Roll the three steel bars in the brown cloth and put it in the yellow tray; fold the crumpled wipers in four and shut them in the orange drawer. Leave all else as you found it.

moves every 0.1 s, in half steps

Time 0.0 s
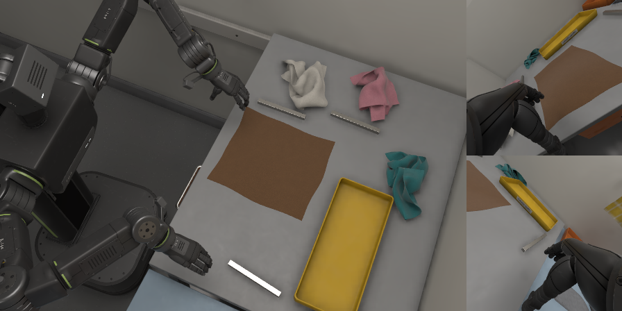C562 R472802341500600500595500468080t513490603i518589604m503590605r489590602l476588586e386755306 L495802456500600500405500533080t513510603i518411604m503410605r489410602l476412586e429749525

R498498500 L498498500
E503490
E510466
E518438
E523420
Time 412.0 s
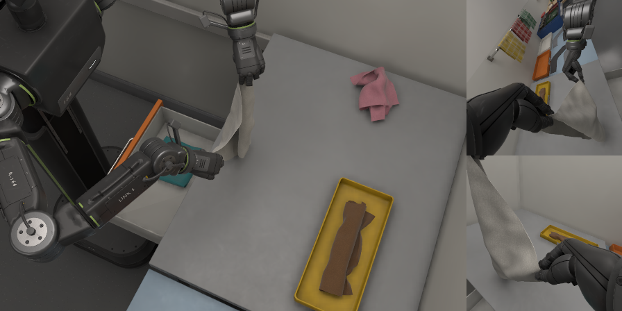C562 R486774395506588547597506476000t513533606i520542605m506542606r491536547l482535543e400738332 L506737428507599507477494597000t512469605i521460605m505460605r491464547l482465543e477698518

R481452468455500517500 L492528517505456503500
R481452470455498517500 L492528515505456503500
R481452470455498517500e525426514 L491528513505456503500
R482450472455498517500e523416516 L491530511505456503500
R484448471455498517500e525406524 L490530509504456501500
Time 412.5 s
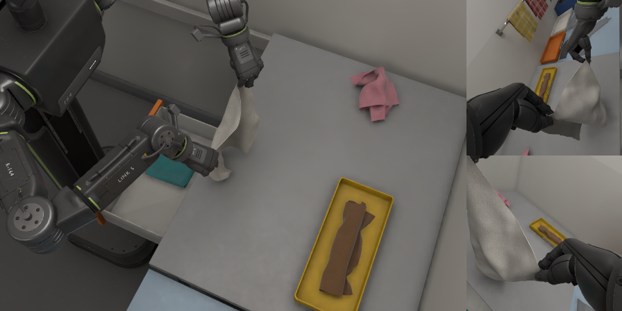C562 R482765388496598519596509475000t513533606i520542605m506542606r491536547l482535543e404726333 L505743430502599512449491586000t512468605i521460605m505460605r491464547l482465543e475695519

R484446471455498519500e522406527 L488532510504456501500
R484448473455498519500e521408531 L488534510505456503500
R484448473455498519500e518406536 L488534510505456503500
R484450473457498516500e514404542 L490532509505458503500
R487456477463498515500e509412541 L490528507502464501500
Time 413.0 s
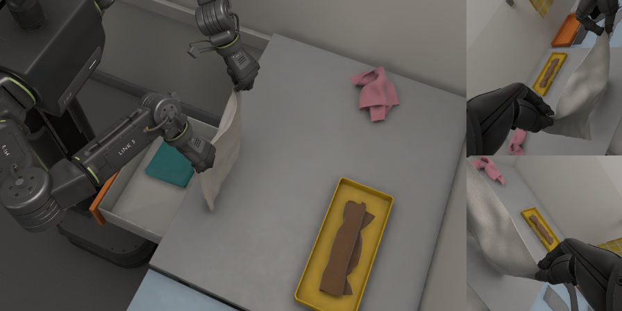C562 R479756381484598490595513473000t513533606i520542605m506542606r491536547l482535543e408707339 L503750432496599515427487567000t512468605i521461605m505460605r491464547l482465543e474691516

R488464480470498512500e504426536 L491520505502470501500
R492476488479498508500e503450526 L493512504
R494486493
hold
L498500501
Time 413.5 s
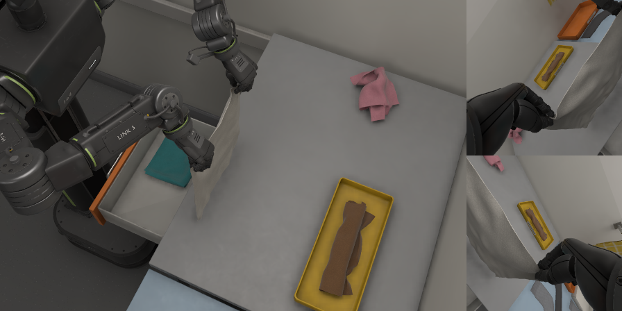C562 R478752379480596479595514472000t513533606i520542605m506542606r491536547l482535543e408697344 L502752433494599515420486559000t512468605i521461605m505460605r491464547l482465543e474690514

hold
hold
hold
hold
hold
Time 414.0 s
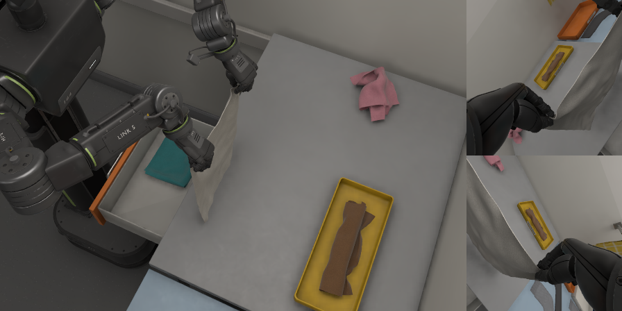C562 R478752379480596479595514472000t513533606i520542605m506542606r491536547l482535543e408697344 L502752433494599515420486559000t512468605i521461605m505460605r491464547l482465543e474690514

hold
hold
hold
hold
hold
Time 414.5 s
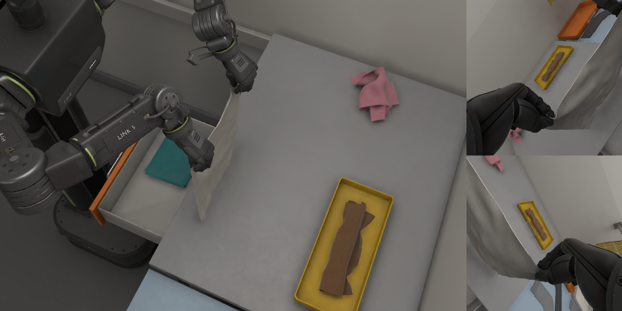C562 R478752379480596479595514472000t513533606i520542605m506542606r491536547l482535543e408697344 L502752433494599515420486559000t512468605i521461605m505460605r491464547l482465543e474690514

hold
hold
hold
R489500505501500502500 L489500505
R478502510e495488504 L478502510501500502500
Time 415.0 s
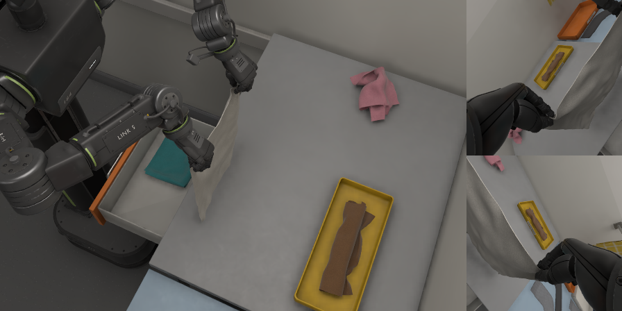C562 R477752379479595479595514472000t513533606i520542605m506542606r491536547l482535543e408697344 L502752433494599515420486559000t512468605i521461605m505460605r491464547l482465543e474690514

R461504517501500504500e487476506 L462506519503498503500
R448506523502500506500e482464509 L449508525504500505500
R441508527502500508500e478458512 L440508529506500507500
R437508528503500510500e480456516 L438508530506500507500
R437510528503502510500e478456519 L438508530506500507500
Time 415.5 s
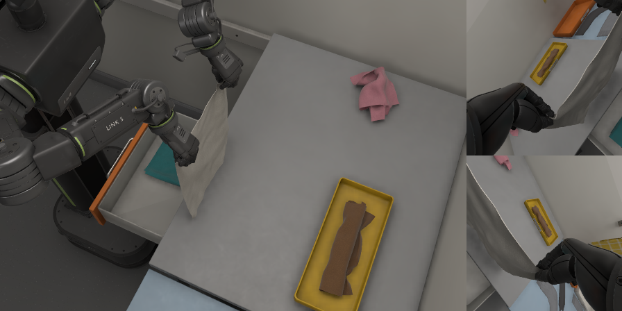C562 R467754383476595480594518473000t513533606i520542605m506542606r491536547l482535543e404691345 L492754438491598518421482558000t512468605i521461605m505460605r491464547l482465543e472690517

R437510528503502510500e479456520 L440510529506500507500
R440514525502500508500e481458522 L442514529505500509500
R446518523502500508500e486460523 L447520525504500507500
R455524519e492466525 L456524521504500507500
R465530516502500506500e501480518 L465530516
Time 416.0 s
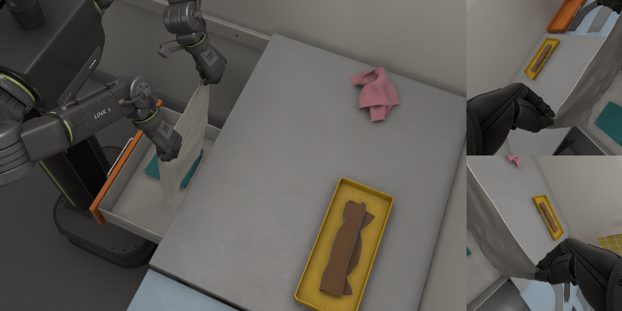C562 R457757388471594481593523473000t513533606i520542605m506542606r491536547l482535543e400683350 L482757443487597521422477558000t512468605i521461605m505460605r491464547l482465543e471689521

R474534511e508494512 L476534511
R481538507 L483540507
R488542503 L489542505
R494544502 L494544502
R499542498 L500542500e513512486
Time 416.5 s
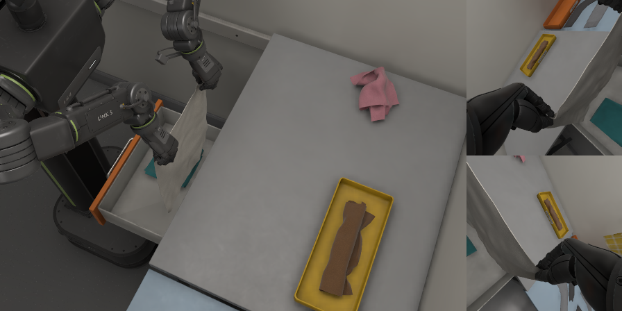C562 R454765389470594481593525473000t513533606i520542605m506542606r491536547l482535543e403683351 L479765444486597521422476557000t512468605i521461605m505460605r491464547l482465543e473692520

R507538496e525528491 L505538496
R514534492499500496500 L513532494499500498500
R522530490498500494500 L522528490497500497500e518526491
R529524486498500492500 L532524487496500495500e521538494
R536518482498500492500 L537520484494500493500
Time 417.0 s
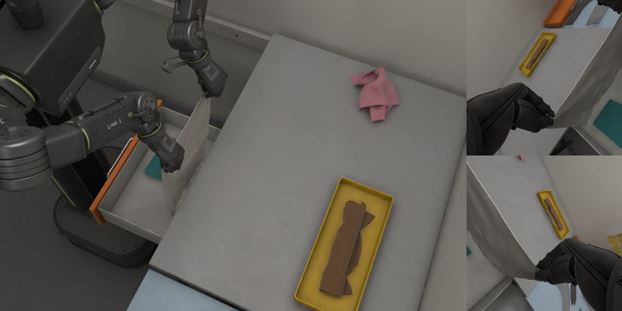C562 R459772387472594481594522472000t513533606i520542605m506542606r491536547l482535543e407687350 L483772442487597520422477558000t512468605i521461605m505460605r491464547l482465543e476695518

R542514480498500492500 L543516482496500493500
R544512479498500492500 L545512481496500493500
R546512477498500492500 L546510479496500493500
R546512477497500490500 L546510479493500491500
R547510476497500490500 L548510478
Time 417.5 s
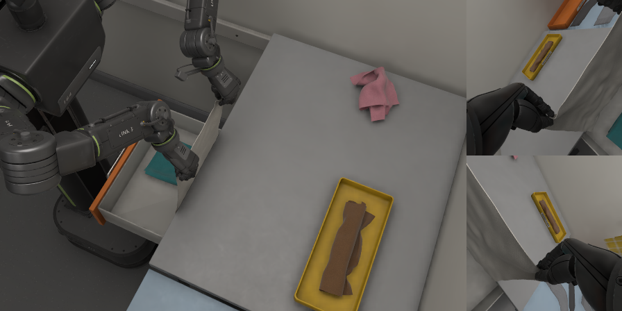C562 R467774384476595480594518472000t513533606i520542605m506542606r491536547l482535543e410691350 L492774438491598518421482558000t512468605i521460605m505460605r491464547l482465543e478700516

R547510476497500490500 L549510480494500493500
R547510476498500492500 L549510480494500493500
R546512477498500492500e516536489 L547512481496500493500
R546514477498500492500e518540489 L546514479495500491500
R544516478498500492500e517534493 L546516479496500493500
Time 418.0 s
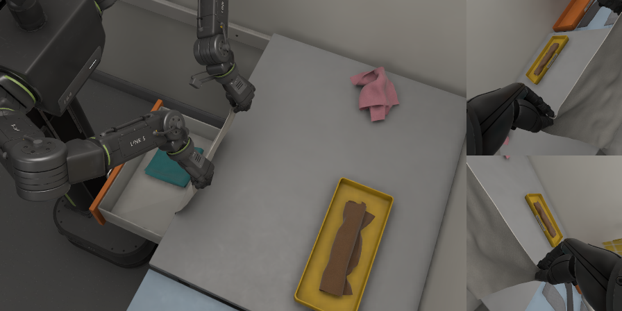C562 R478777379481596478595513472000t513533606i520542605m506542606r491536547l482535543e413696349 L503777434495599514420488559000t512468605i521460605m505460605r491464547l482465543e480703513

R544518478498500492500 L544518479496500493500
R544520479498500492500 L545520481496500495500
R545522481e520538499 L543522482496500495500e511516472
R542524480498500494500e519548493 L545524481496500495500
R542526478498500494500e519548495 L543526482496500495500
